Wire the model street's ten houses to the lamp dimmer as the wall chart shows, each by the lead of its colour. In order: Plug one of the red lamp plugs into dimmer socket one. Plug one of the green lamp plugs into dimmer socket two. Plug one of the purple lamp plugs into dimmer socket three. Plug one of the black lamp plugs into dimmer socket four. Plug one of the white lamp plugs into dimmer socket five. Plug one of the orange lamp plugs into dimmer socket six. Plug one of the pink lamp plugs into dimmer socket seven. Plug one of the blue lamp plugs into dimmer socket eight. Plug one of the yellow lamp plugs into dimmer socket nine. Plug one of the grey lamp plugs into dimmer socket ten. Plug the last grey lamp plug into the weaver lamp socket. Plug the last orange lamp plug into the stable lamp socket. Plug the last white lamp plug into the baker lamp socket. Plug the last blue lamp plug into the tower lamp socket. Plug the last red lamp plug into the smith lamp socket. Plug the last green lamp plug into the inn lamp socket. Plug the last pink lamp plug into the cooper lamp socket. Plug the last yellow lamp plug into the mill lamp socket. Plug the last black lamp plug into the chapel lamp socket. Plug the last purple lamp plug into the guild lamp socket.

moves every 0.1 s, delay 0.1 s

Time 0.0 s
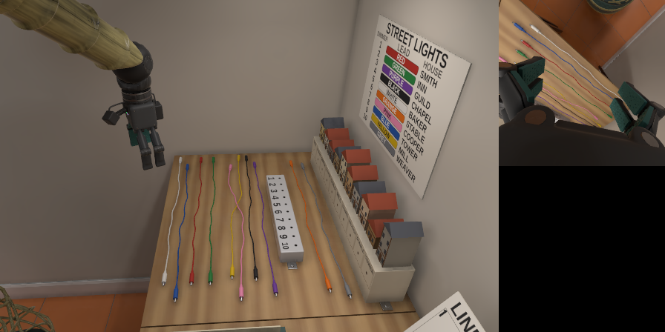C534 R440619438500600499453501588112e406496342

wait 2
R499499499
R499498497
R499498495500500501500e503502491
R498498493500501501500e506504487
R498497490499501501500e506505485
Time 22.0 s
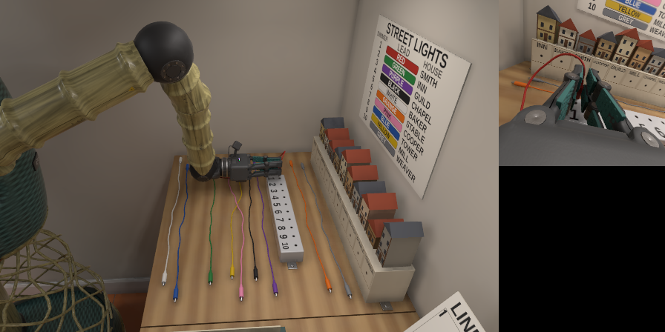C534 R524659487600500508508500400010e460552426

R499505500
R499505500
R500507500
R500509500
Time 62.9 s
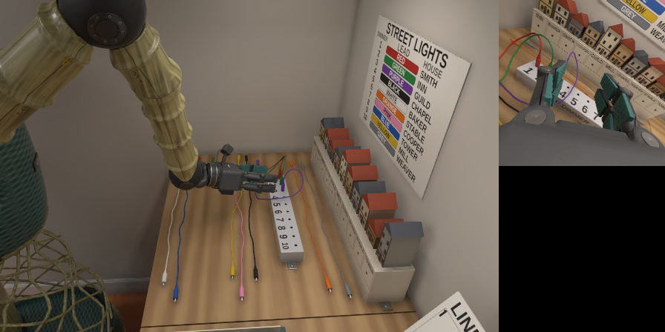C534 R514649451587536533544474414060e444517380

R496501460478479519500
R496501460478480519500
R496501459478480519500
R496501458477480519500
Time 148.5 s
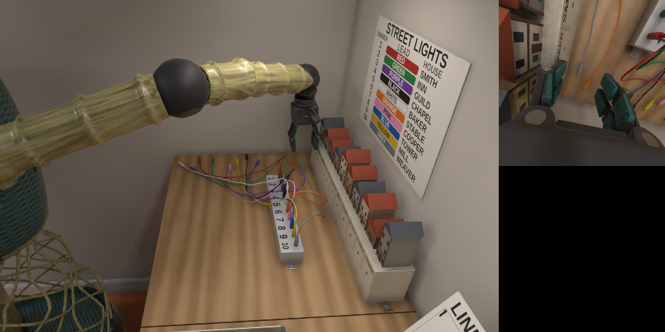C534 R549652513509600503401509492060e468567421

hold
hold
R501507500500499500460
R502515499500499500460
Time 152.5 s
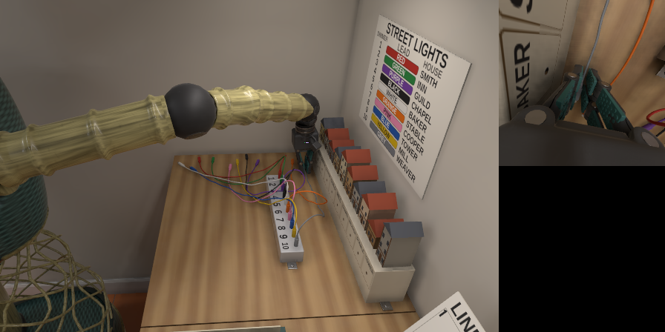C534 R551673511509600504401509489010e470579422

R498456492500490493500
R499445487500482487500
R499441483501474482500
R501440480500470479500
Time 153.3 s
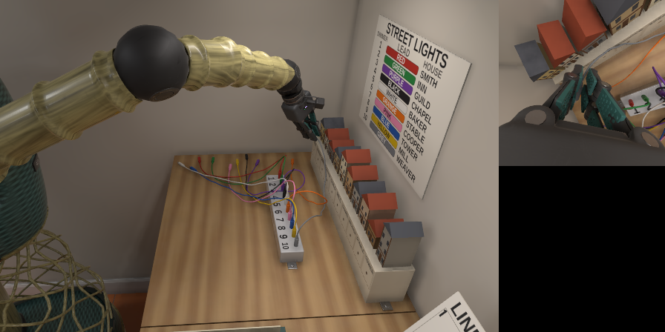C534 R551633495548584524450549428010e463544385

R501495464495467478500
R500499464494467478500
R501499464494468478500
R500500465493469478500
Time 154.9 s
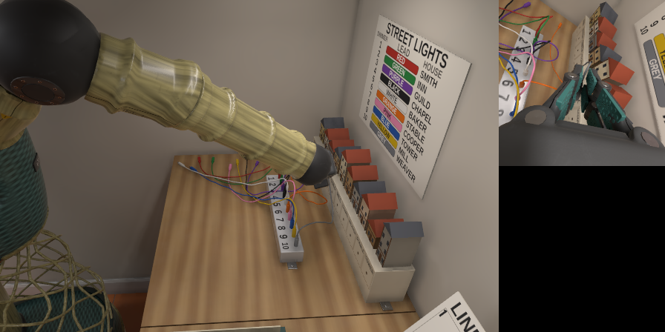C534 R550631439528561574589454505010e446528350

R501501476479472483500
R500501477477472483500
R500500477476471484500
R501500477475471486500
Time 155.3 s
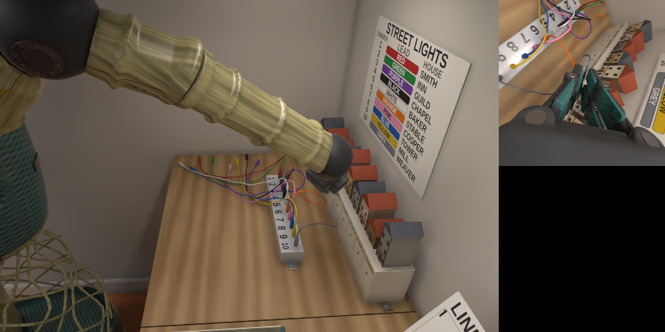C534 R550632427515578561562445556010e445523359

R502504478475472487500
R501512480474472490500
R501520482473473493500
R501531485472474496500
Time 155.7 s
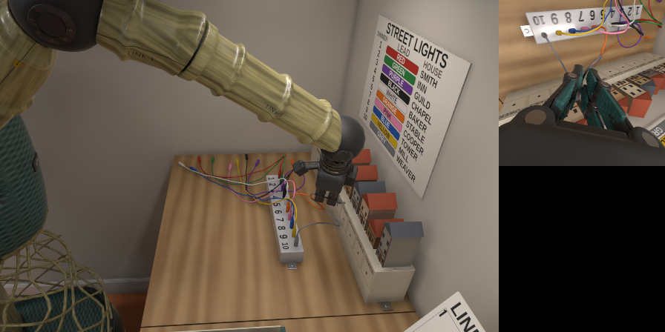C534 R550637417507595532523467592010e446520374

R501538488473475498500
R501540492479481499500
R501538495485487499500
R501530498492493499500
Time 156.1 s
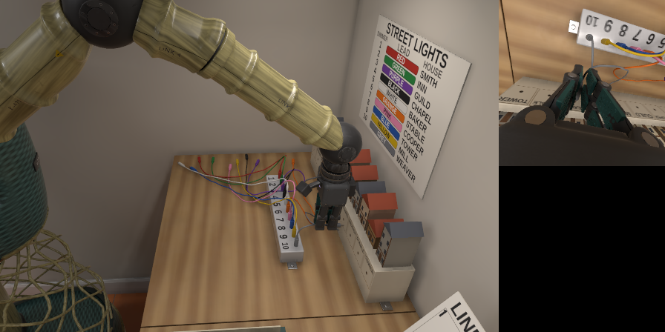C534 R550653412502600502494498600010e452526392

R500520501
R500509502
hold
hold
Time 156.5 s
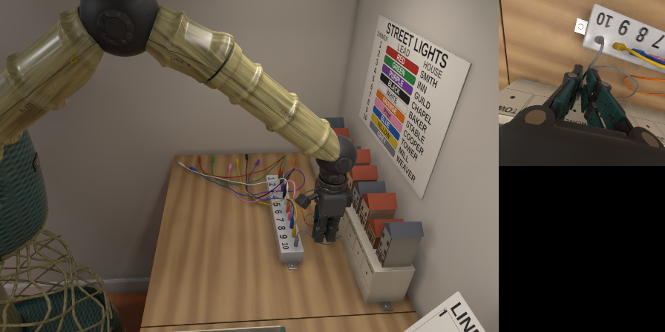C534 R550658412503600500492500600010e453529394

hold
hold
hold
hold
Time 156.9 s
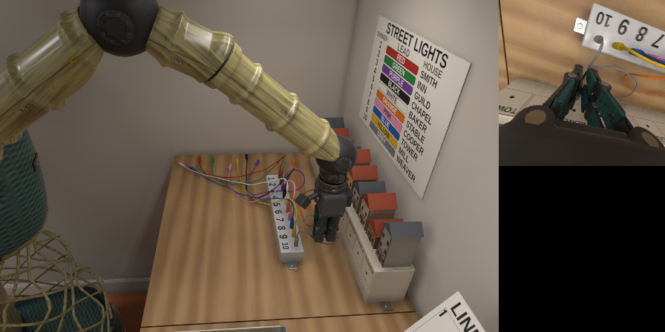C534 R550658412503600500492500600010e453529394

R502500501
R504501501
R505501502
R505501502
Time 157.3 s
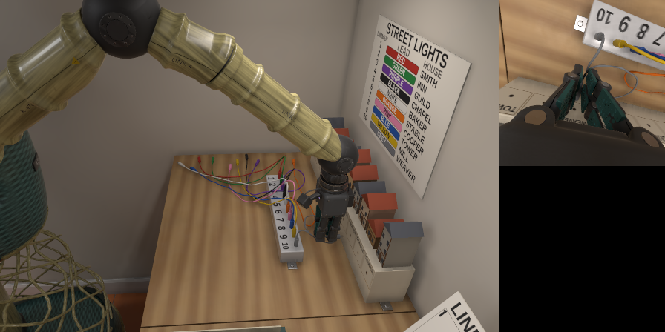C534 R552659412502600500492500600010e454530394

R505500502
R505500502
R505500502
R505500502
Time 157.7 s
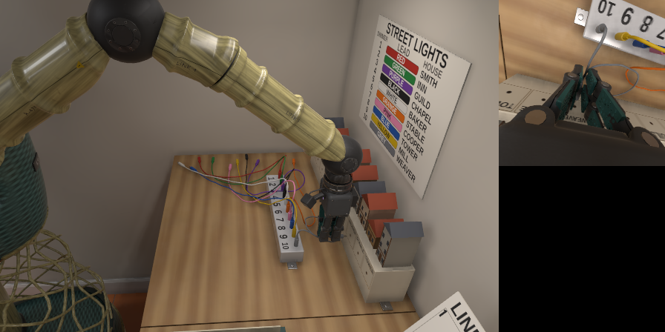C534 R554659413502600500492500600010e455532395

R505500502
R505500501
R505500501
R506500501
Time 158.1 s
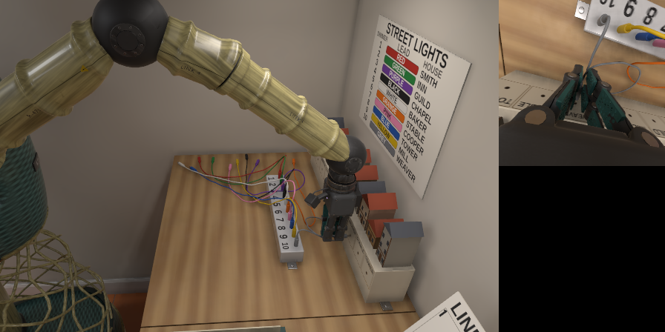C534 R556659414502600500492500600010e457534395

R506500501500500499500
R507500500
R508500500
R509500500
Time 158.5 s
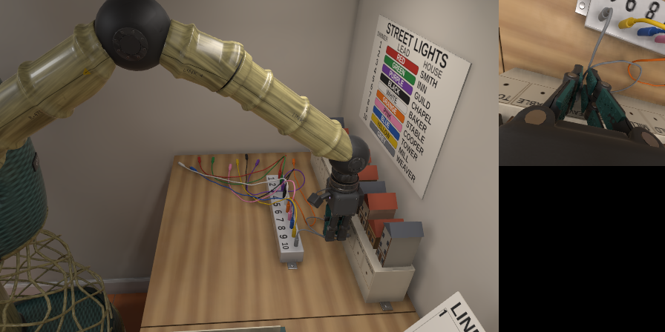C534 R558659414502600500492500600010e458535395

R510500500
hold
hold
R503500500
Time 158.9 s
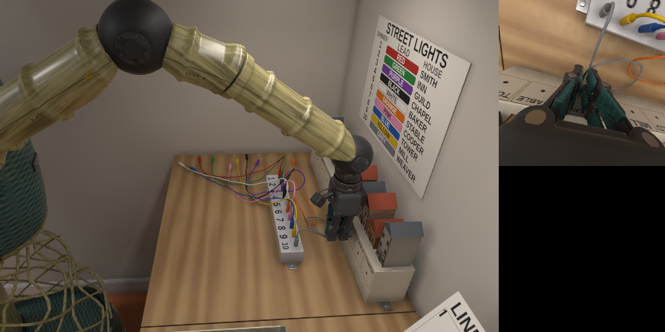C534 R559659414501600500492500600010e458537396

R500500500500500498510
R500500500500500498509
hold
R499499500
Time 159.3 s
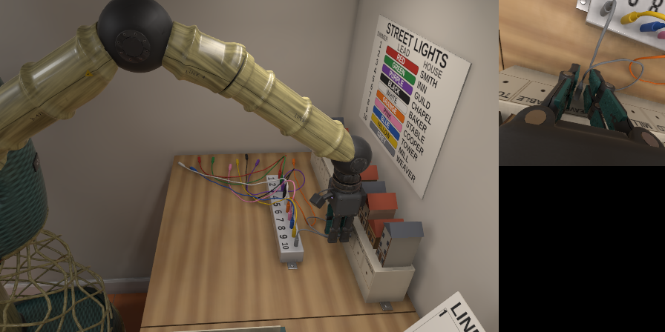C534 R559659414503600500492500600019e458535396

R499498500
R498494500
R496488500
R493474501
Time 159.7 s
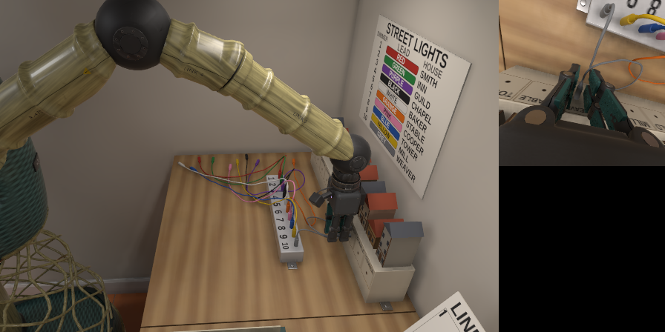C534 R558657414503600500492500600019e456533395

R490462502500499500500
R488453507500496500500
R489453516499493501540
R491464533499488501540
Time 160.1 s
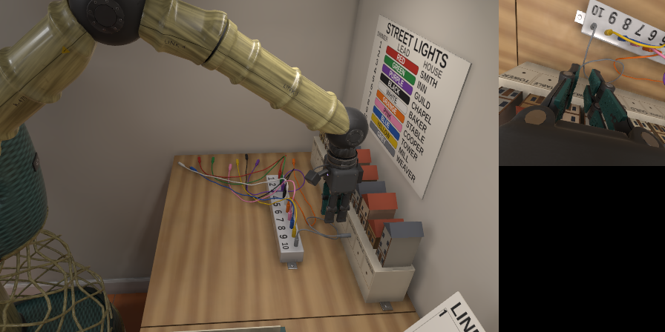C534 R553638417503600500487500599019e448522395

R492479549500482500540
R492491560500478500527
R492497565500477500500
R492500568500477500500
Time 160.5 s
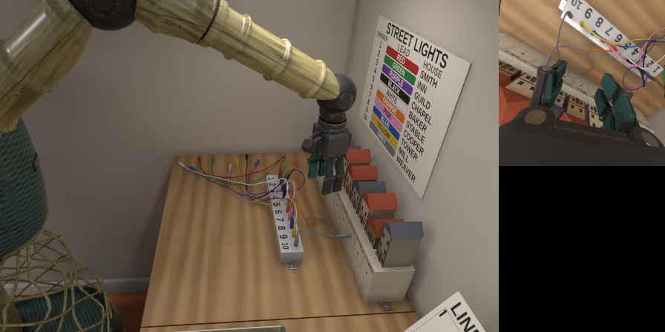C534 R550632441503600501458501591060e447521404

R492500568500477500500
R492500566500477500500
R491500564501477500500
R491500565501477500500
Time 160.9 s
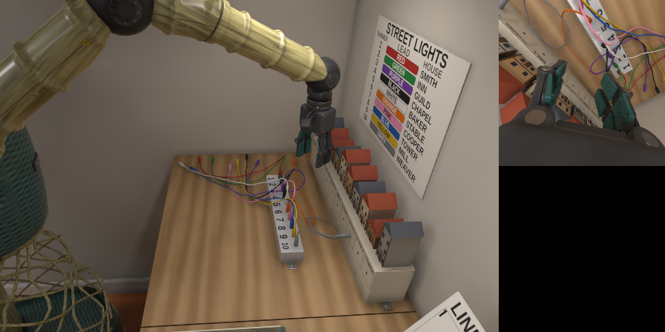C534 R547633470502600501429501570060e448527417

R492500566500477500500
R492501566500477500500
R492506564501478500500
R493519554501480500500
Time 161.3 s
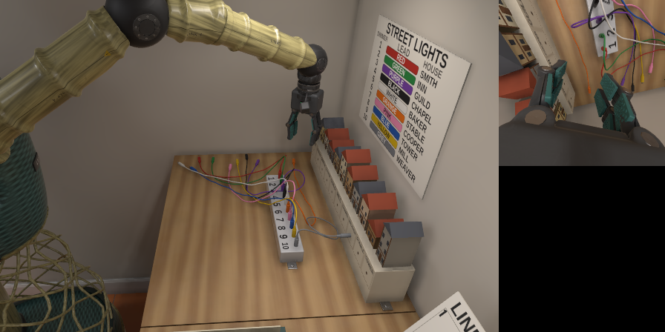C534 R544634499501600502409500542060e450538431

R495534544501483500500
R497550533501486500500
R498561525501488499500
R498561518501490499500
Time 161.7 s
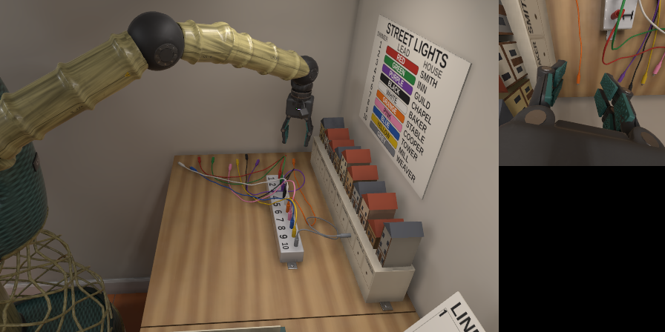C534 R542653515500600502402500520060e455554442

R498554512500493499500
R500537506500497499500
R500522502
R500509499501500500500
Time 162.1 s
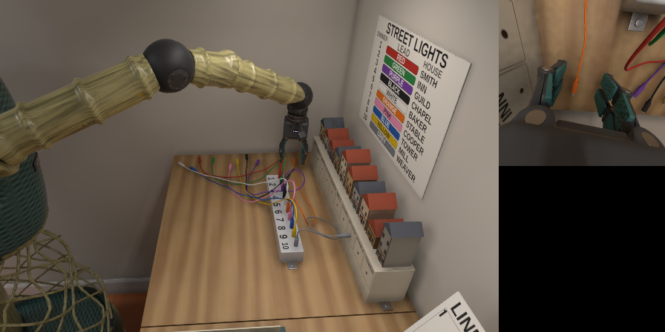C534 R542671519500600502401500513060e457565446

hold
hold
hold
R501500501500499499460
R502501502500498499460
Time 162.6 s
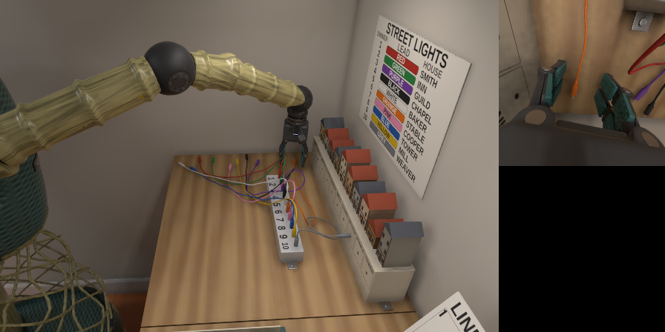C534 R542671519500600503401500513060e457566445

R503503503500498500460
R504503503500497500500
R504503503500497500500
R502503502
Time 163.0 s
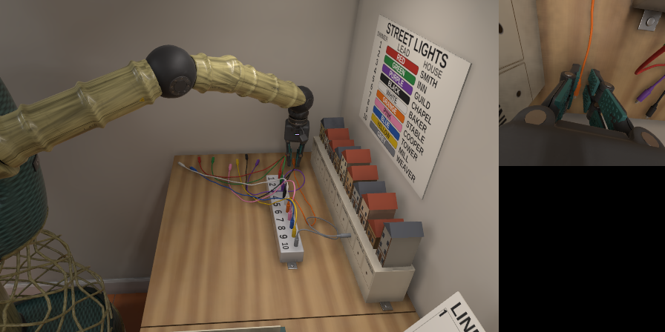C534 R543673520501600502400500509017e458569446

R500505501
R500506500
R500506500
R500505500
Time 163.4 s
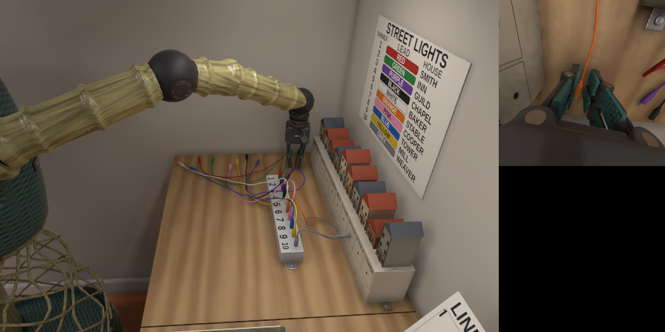C534 R544675520501600503400500508017e458571447

R500505500
R500505500
R500500500
hold
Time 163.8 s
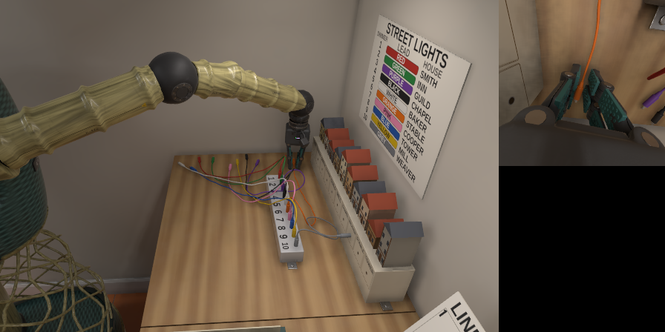C534 R544676520501600502400501508017e458572447

hold
hold
hold
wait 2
R499499500500500500483
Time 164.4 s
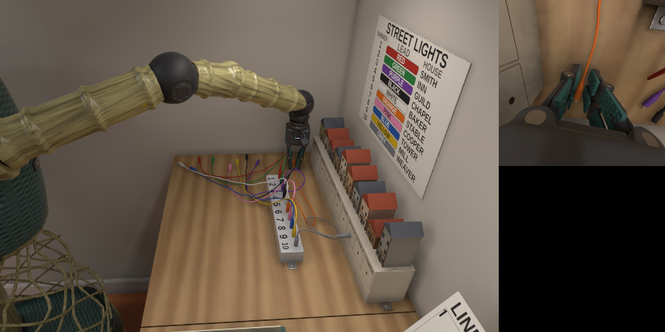C534 R544676520501600502400500508017e458572447

hold
hold
R500500500
hold
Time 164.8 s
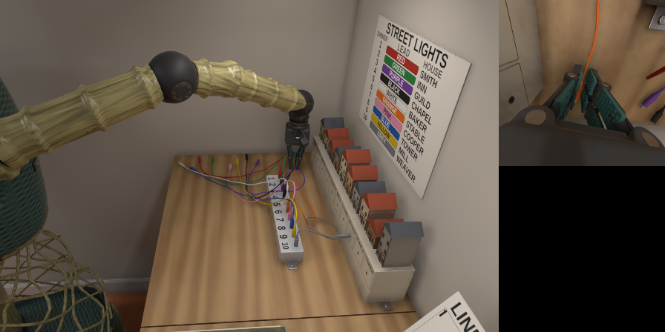C534 R544676520501600502400500508010e458571447

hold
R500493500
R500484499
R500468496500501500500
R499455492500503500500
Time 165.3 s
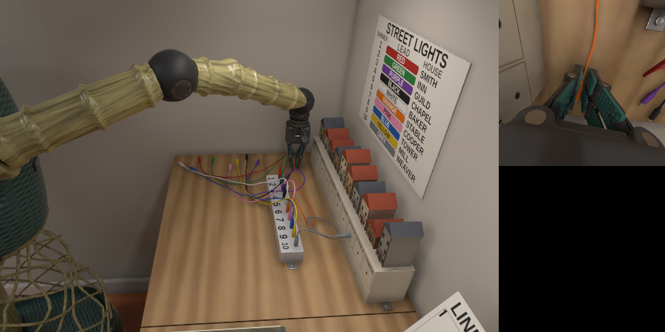C534 R544671520501600502400500508010e458567446

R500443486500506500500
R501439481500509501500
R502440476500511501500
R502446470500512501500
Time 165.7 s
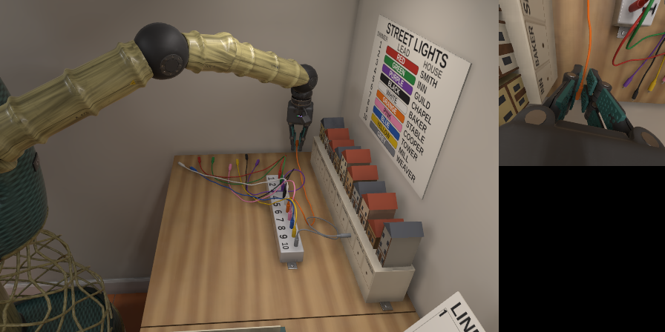C534 R544647513501600503402501519011e453549439

R503461459499514501500
R504478447499517501500
R505492438500519500500
R506497433500521500500
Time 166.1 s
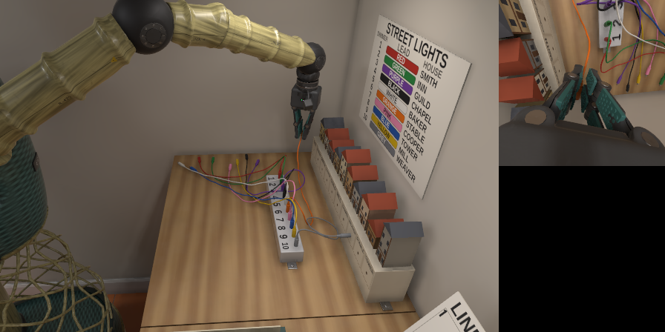C534 R546633494502600502409501541010e450534426

R505499431500521501500
R505500432500521501500
R505500432499521500500
R505500431499521500500
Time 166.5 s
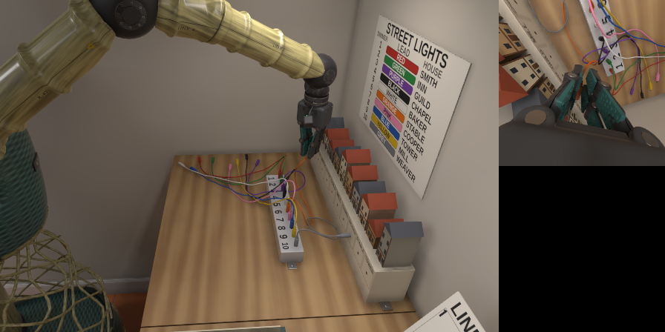C534 R548633463502600503426500568010e448524410

R505499432499521501500
R505500432499521501500
R506500432499521500500
R506500432500521500500
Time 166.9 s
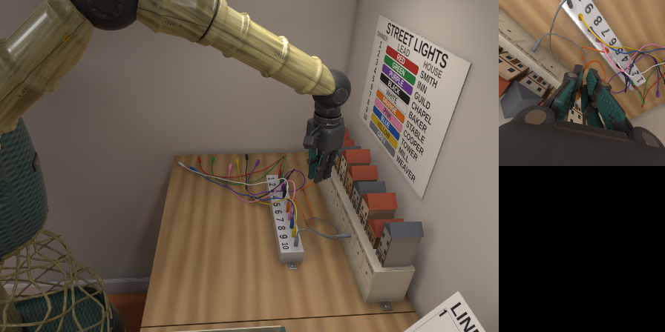C534 R550633433503600502452500588010e446519398

R505504434500520500500
R505511439499519500500e503502474
R504526451499516501500e508509482
R503540464500513500500e513516491
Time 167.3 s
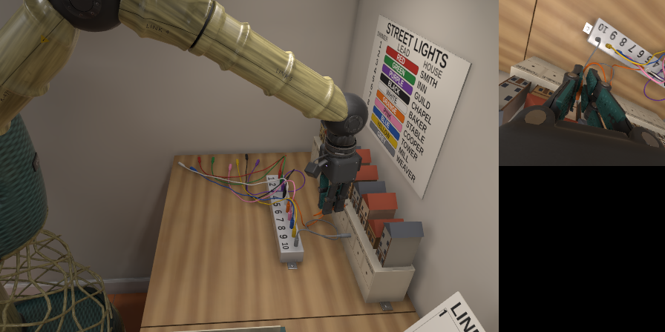C534 R552636405503600501480500598010e447520386

R502549478499509500500e516520497
R501547488499506500500
R500534496
R499520500
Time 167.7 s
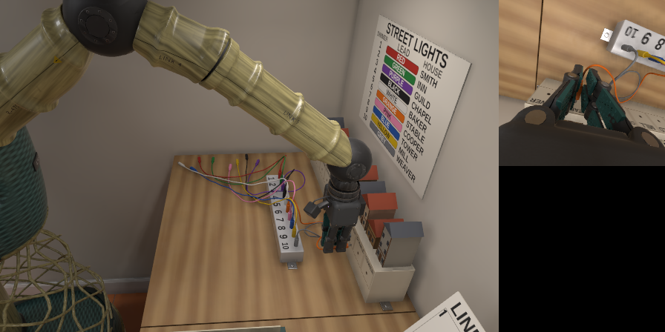C534 R552656396502600500492500600010e454529385

R499508501
hold
hold
hold
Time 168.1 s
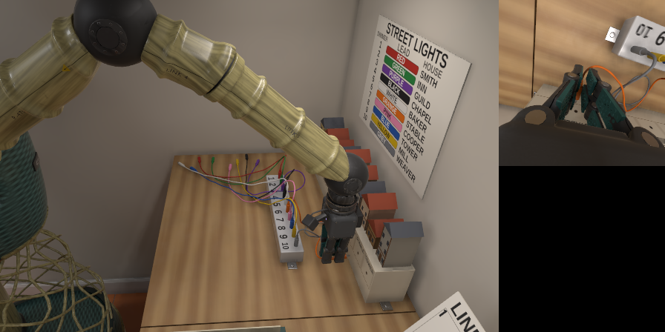C534 R552659396503600500492500600010e454530385

hold
R499499501
R499499502
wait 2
R500500500
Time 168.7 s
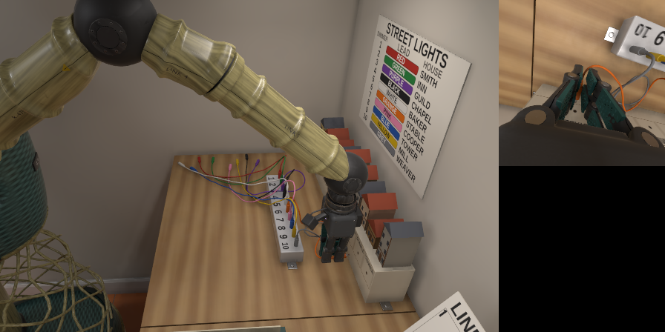C534 R552659397503600500492500600010e454530386

hold
R501500501
R503499502
R504499502
R505500502
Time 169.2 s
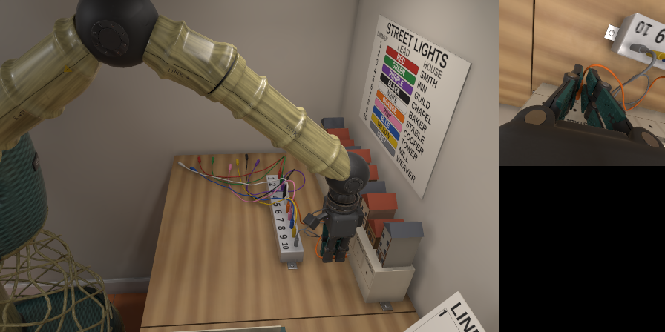C534 R553659397503600500492500600010e455531386

R505500502
R505500502
R505499502
R505499503500501499500
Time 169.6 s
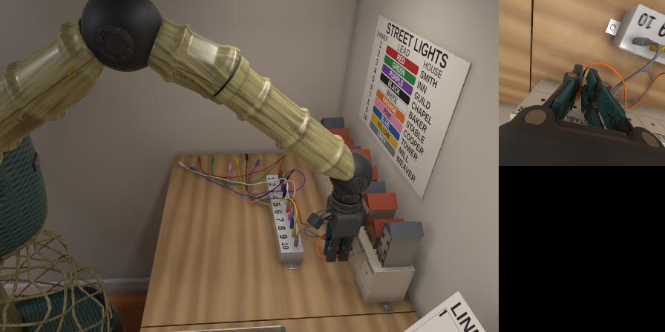C534 R556660398503600500492500600010e456532387

R505499503
R505500502
R506500501
R506500500
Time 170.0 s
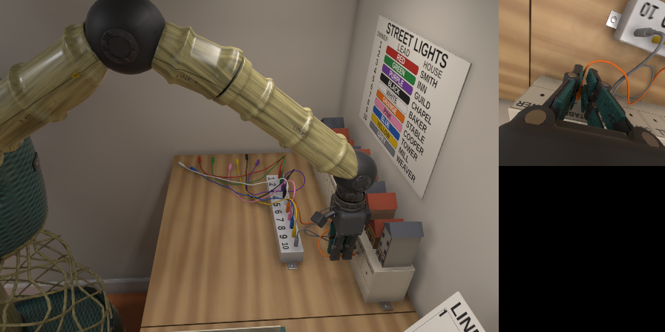C534 R558660399503600500492500600010e457534388

R506499500
R507499500
R509499500
R511500501
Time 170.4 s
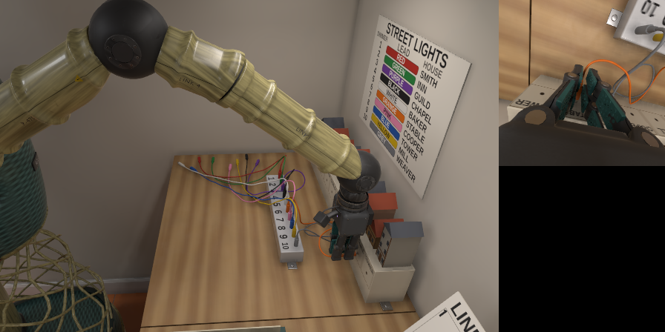C534 R559659399501600500492500600010e458536387

R513500501
hold
hold
R510500500
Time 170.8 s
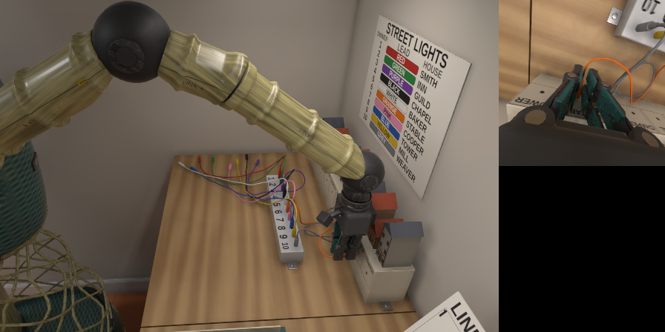C534 R560660399500600500492500600010e459537388

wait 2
R510501500
R511503500
R511504500
R510506500
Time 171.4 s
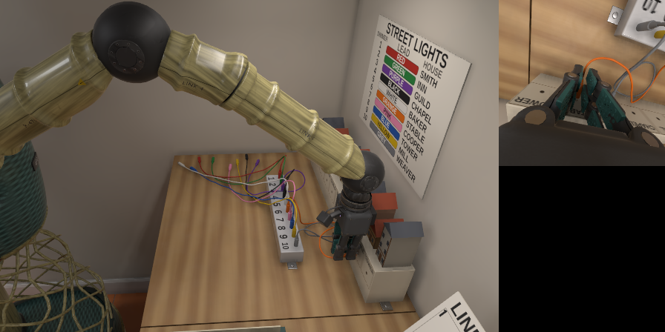C534 R560660399501600500492500600010e459538388

hold
hold
R508501500
R507497500
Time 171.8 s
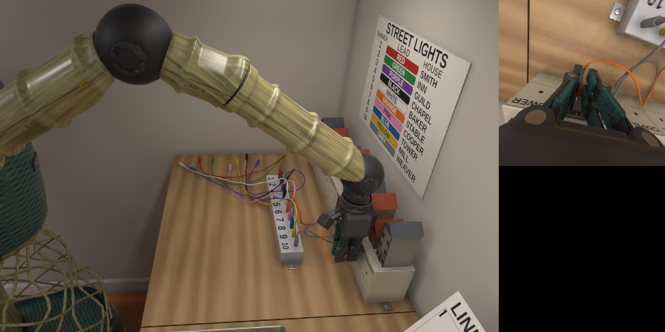C534 R561662399502600500492500600011e460539388

hold
R504493500
hold
hold
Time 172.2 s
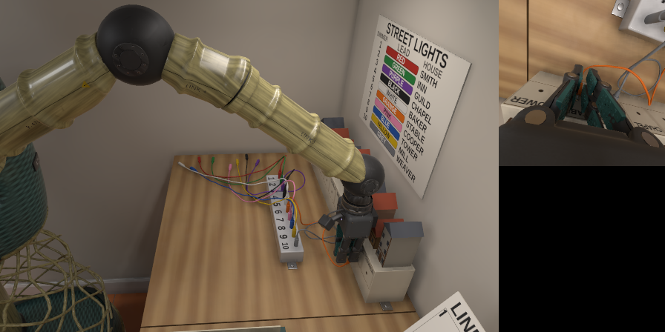C534 R562662399502600500492500600010e460538388

hold
R504494500
R504491500
R505489501
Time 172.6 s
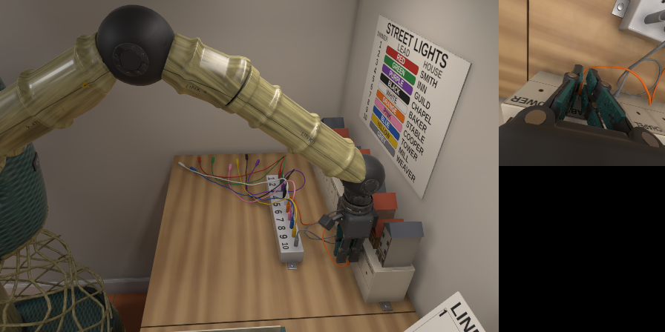C534 R562661399503600500492500600010e460538388

R506488501
R505490501
R505492501
hold
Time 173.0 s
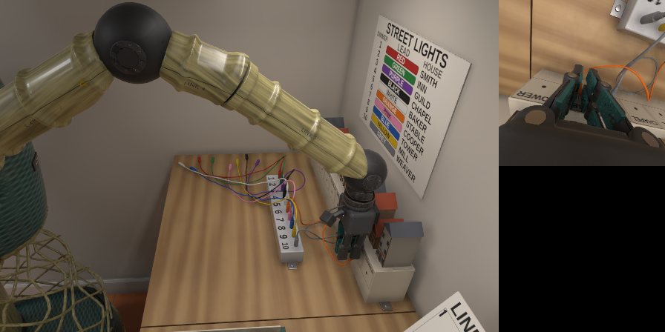C534 R562659399502600500492500600010e459537388

hold
R505498501
R505499501
hold
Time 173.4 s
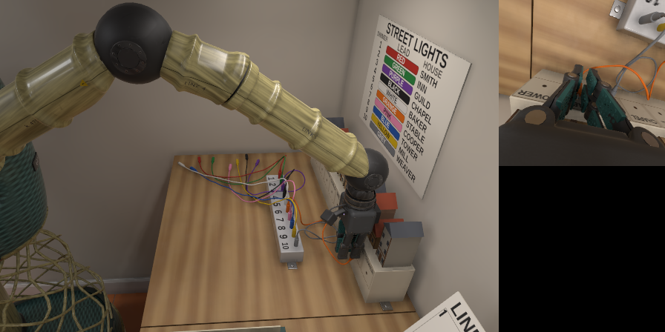C534 R562658399502600500493500600010e459537388

hold
R499500500
R491500499500499498500
R479502495500499498500
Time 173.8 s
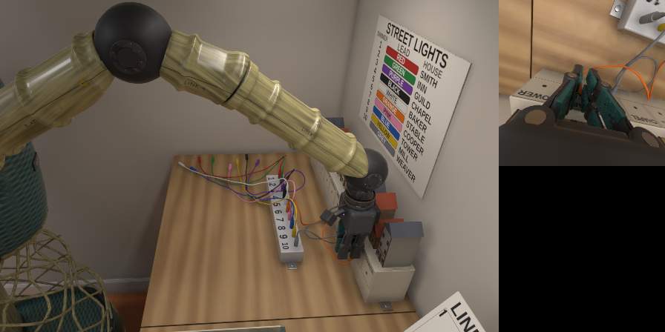C534 R562659399503600500492500600010e458535388

R471502492
R479500494
hold
hold
